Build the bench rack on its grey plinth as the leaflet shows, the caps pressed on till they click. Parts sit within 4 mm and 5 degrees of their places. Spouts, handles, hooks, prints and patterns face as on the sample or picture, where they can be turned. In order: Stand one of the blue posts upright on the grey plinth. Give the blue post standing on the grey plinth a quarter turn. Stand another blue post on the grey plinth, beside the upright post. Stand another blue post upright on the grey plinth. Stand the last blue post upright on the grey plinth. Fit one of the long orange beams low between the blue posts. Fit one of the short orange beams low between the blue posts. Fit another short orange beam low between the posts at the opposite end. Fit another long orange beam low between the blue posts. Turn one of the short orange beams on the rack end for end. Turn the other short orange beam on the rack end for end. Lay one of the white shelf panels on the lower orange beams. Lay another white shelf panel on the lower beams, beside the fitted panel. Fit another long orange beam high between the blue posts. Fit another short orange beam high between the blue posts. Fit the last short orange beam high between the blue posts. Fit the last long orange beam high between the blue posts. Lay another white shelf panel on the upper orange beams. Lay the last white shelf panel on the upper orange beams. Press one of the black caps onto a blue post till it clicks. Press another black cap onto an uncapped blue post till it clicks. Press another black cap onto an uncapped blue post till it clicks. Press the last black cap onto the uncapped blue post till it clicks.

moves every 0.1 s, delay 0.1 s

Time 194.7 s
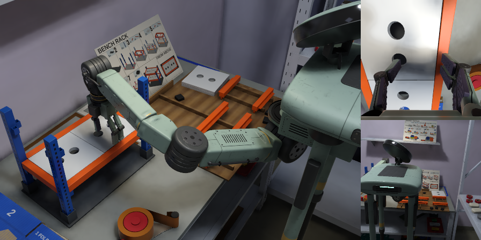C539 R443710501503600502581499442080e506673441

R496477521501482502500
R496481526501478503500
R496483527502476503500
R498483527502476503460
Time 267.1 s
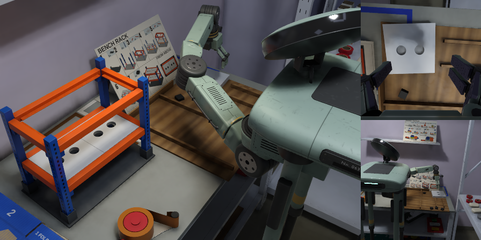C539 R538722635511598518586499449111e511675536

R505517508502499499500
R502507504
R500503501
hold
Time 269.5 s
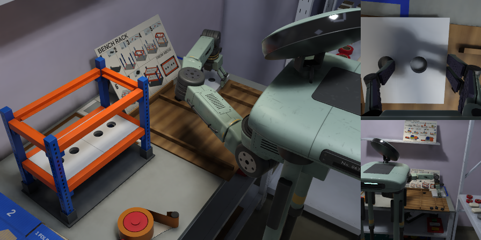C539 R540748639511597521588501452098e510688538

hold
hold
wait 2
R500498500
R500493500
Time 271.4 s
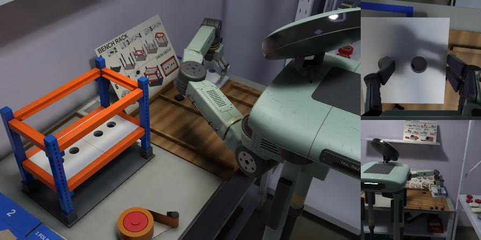C539 R539734637510597521588501453098e511681537

R486460481497494503500
R483454477496493503500
R481452475497493503500
R481454475497493502500
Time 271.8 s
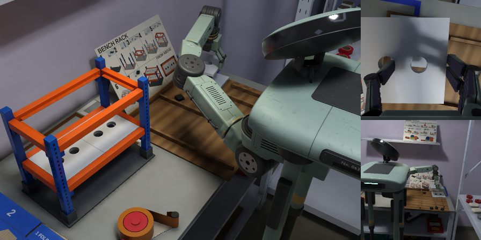C539 R533718630504598517592503461098e508671532

R479454473497492500500
R479456473498493499500
R476457471500493497500e484488477
R474460469501493496500e480493474
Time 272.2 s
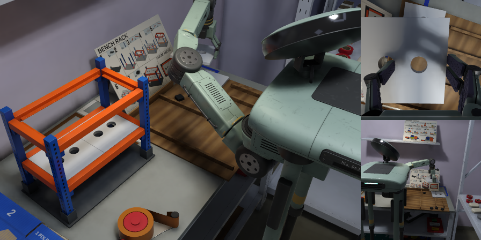C539 R526701620502599515595503470098e505660524

R472464467501493494500
R471465467502493494500
R470466466503493494500
R469469465503494495500
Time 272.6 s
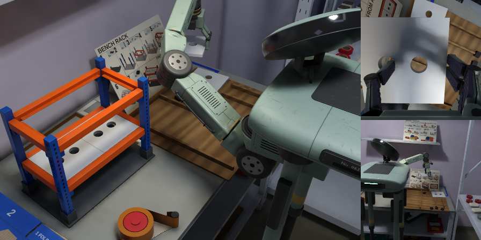C539 R514683605508598518598496481098e496657511

R468472464503494495500
R468474463504493495500
R467476462504493496500
R468478461504493497500
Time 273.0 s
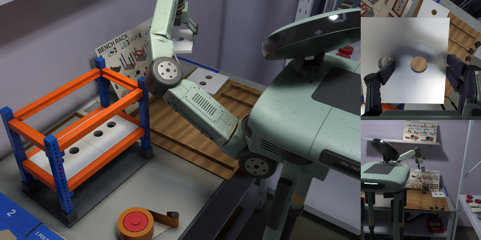C539 R500670589513596525599489490098e488654494

R468480461504493498500
R467481459504492499500
R467484458503491499500
R467486457503490500500
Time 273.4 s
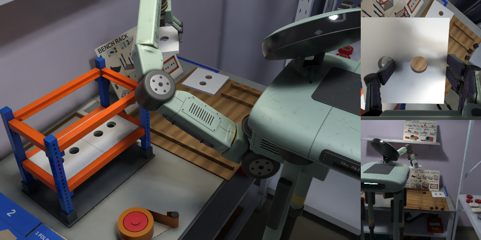C539 R486662572513594533599486500098e484653476

R467489457502490500500
R467491457502490501500
R467493456501489502500
R467495455500488502500
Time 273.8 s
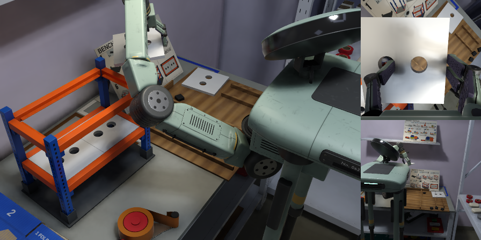C539 R472657553508592538598485515098e483654458

R467498455499487502500
R467501456498487502500
R466503456497486502500
R466505456497485502500
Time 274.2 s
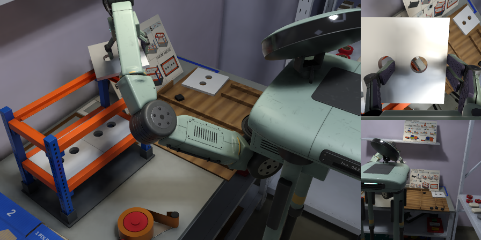C539 R458656533498592538594488533098e485654443

R467508458496485502500
R466511459495485501500
R467513461495485501500
R468514463495485501500
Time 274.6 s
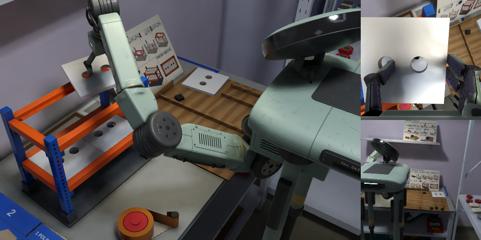C539 R443659515489594532584492554098e488655433

R469515465495486500500
R469515466495486500500
R471514469495487500500
R475513474495489500500
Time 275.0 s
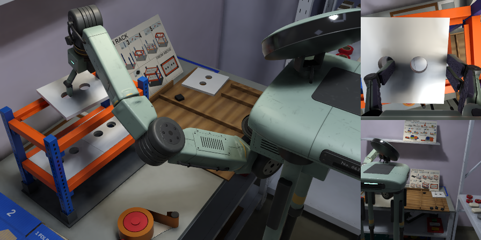C539 R429666499483596522570496571098e490656428

R481510480496491500500
R488506487498494501500
hold
R499500499
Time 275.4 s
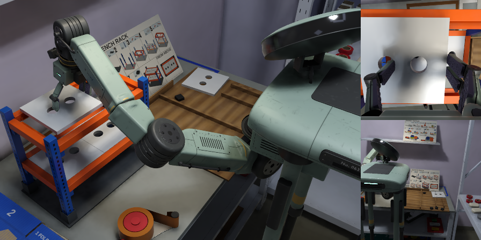C539 R421671490481597515560500580098e490656428

R500499500499500500500
hold
hold
R498503498
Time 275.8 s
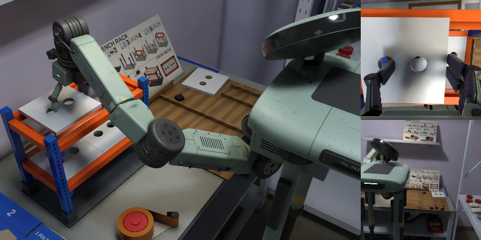C539 R420671490481597514560500580098e490656428

R496506495
R496508495
R497508496
R499508497
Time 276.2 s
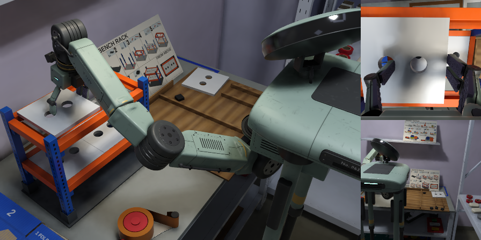C539 R419673488481597514560500580098e490658427

R499507498
R498506498
R498505497
hold
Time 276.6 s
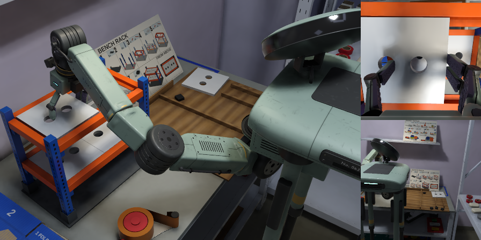C539 R418676487481597514560501580098e489659425

R500500499
hold
hold
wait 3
R500501500500500500513
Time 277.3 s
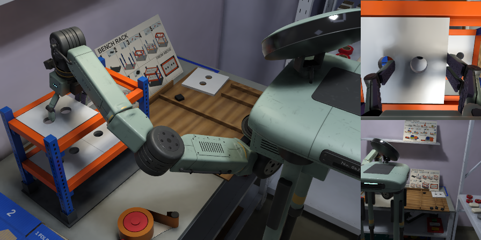C539 R418677487480597514560501580098e490660425

hold
hold
hold
hold
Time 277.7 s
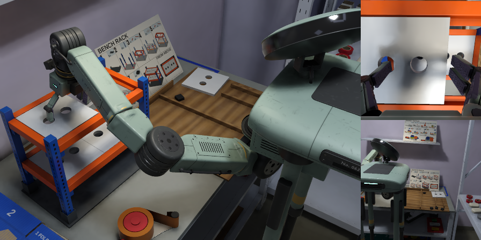C539 R418677487480597514560501580111e490660425

hold
R500497500
R500491500
R503484504500502500500
R507480510501505500500
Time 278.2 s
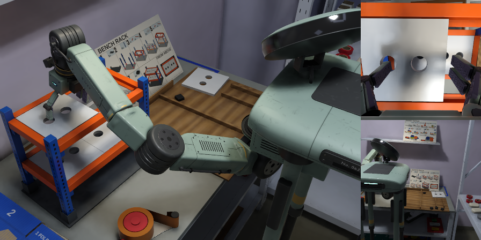C539 R418675487481597514560501580111e490659425

R515482521502510501500
R524488534502516501500
R530494543503520501500e494505508
R533496546503522501500e492507510
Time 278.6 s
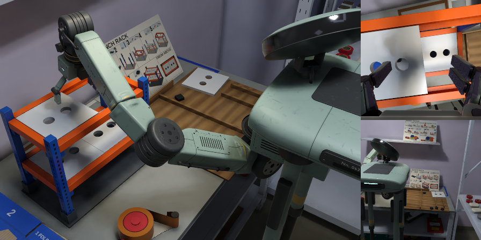C539 R426668498482596520574499568111e489656429

R532496545503522501500
R532495545503522502500
R533495546502523502500
R532496545501522501500
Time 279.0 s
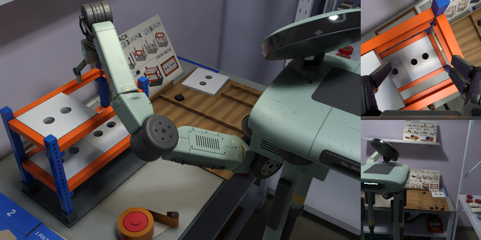C539 R440666518488595529592500540111e486658434

R532497545501522501500
R531498544500521502500
R532499545499522503500
R531500545499521503500
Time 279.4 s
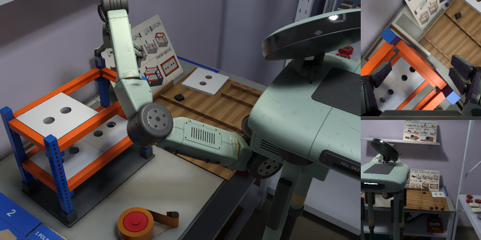C539 R452665535495595531599502512111e483658446

R532501546499521503500
R532503544498521503500
R532504544497521504500
R532505544497521505500
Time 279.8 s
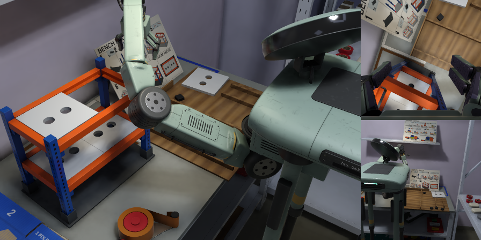C539 R467666557500596529597507476111e481656462

R533508544496521505500
R533509544496521505500
R532511542496520506500
R533513541496520506500
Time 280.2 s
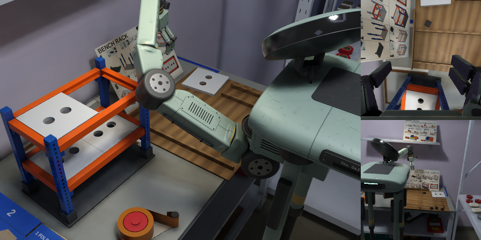C539 R481669576501598522584511447111e484655482

R533515541495520507500
R533517541495521508500
R531519539495521508500
R531522537494521508500
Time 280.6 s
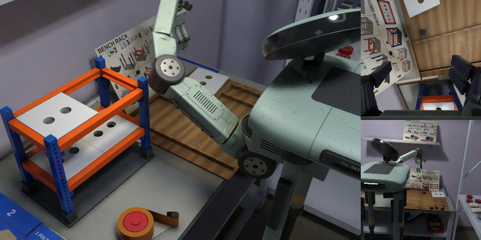C539 R495676593496599514562513423111e491655501

R531525537494521509500
R530528536495521509500
R528531534495522509500
R525532531495522509500
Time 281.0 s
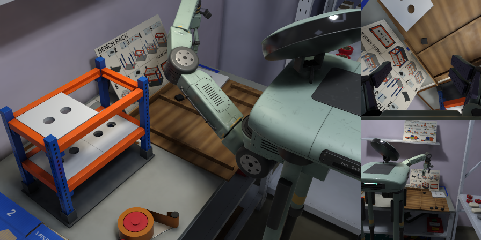C539 R509687609487599507532511406111e502658519

R523536530495522508500
R521538527496521506500
R519540524497521505500
R518542522498521504500
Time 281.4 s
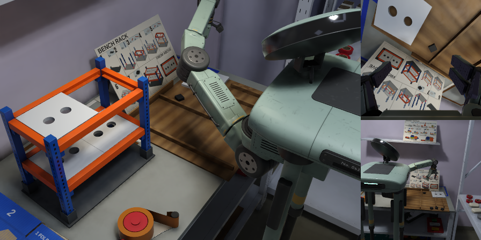C539 R518703622478597505499505400111e512665532

R517542521498520502500
R516542520498520501500
R514540518499519501500
R513536516499517500500
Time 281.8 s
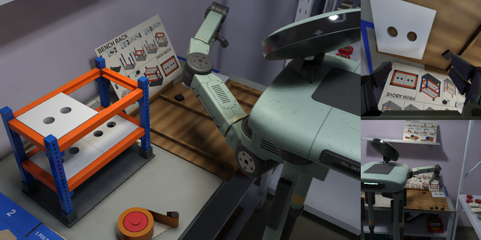C539 R525721631477597509469501405111e516674538

R510529512499513500500
R507520508500509500500
R504510504501505500500
R501504502
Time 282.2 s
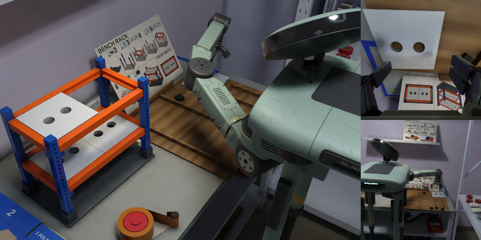C539 R529733635479597511452500412111e518680542

hold
hold
hold
R500505499
R500512499
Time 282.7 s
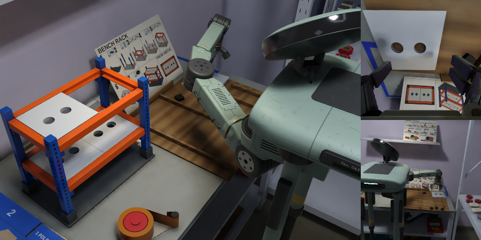C539 R529733636479597512452500412111e518681542

R500521500499501500500
R500527500
R500529500
R500525500
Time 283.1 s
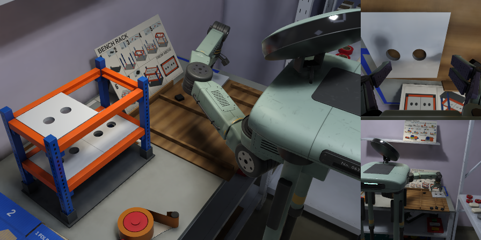C539 R529743635479597511451499413111e517685542

R500519500
R500513499
R500507500
hold
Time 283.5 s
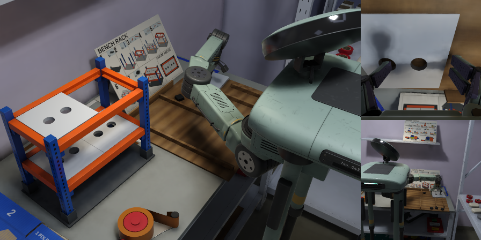C539 R529750635479597511451499413111e516689542

R500500500
R500500500500500500478
hold
hold
hold
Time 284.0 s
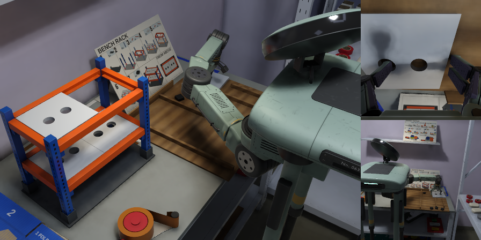C539 R529751635479597511451500413107e516689542

hold
hold
hold
hold
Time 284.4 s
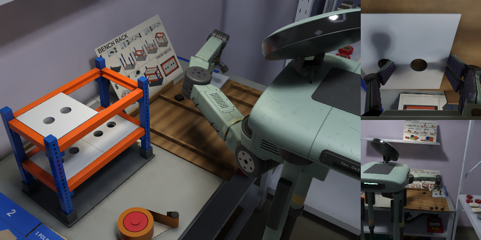C539 R529751635479597511451500413098e516689542

hold
hold
R500499500
R500494500
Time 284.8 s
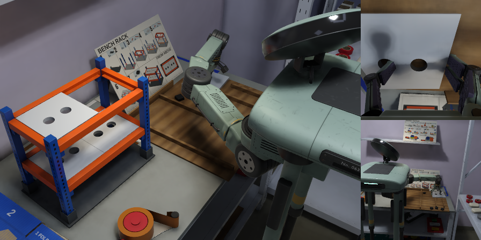C539 R529751635479597511451500413098e516689542

R500488500
R500480500
R500475500
R500477500
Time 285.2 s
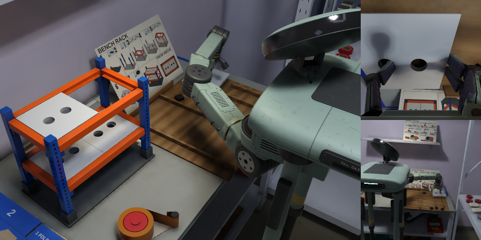C539 R529745635479597511451499413098e516687542

R501484500
R501492500
hold
hold
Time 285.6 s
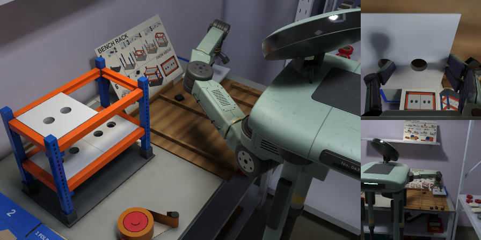C539 R529739635479597511451499413098e517684542

hold
R497494498
R494486496
R490475492499500500500
R487467489498501500500
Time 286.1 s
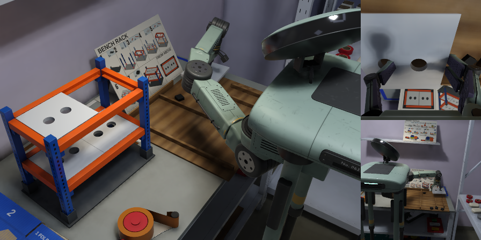C539 R528737635479597511451499413098e516682541

R482459486498501500500
R479453484498501500500
R476450482498502500500
R476451481498502500500
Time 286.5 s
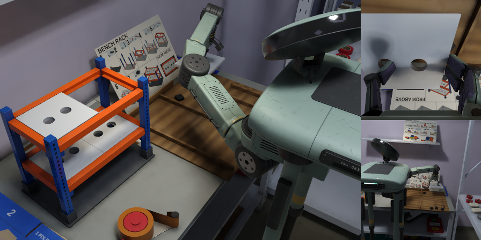C539 R520718628479597508449496414098e513674537

R476454479498502499500
R474454477499503497500
R472456475501504496500
R471460474501504496500
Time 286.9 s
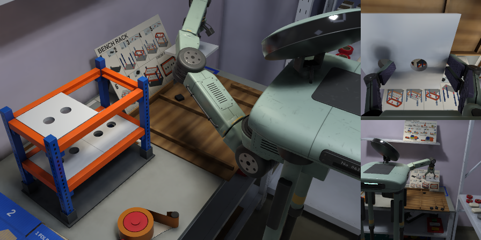C539 R509698618482598507445496416098e509664529

R471463472502504495500
R469464469503504495500e478490471
R468467468504504495500
R467468467505504495500
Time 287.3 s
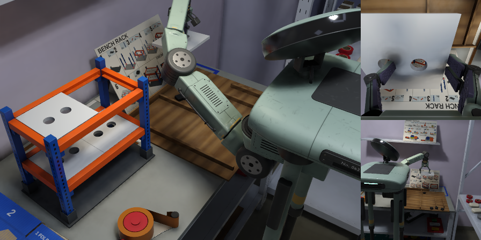C539 R496682606489599512440503420098e500658517

R467471465505504495500
R467472463505503495500
R467475463506503496500
R466476462507502497500
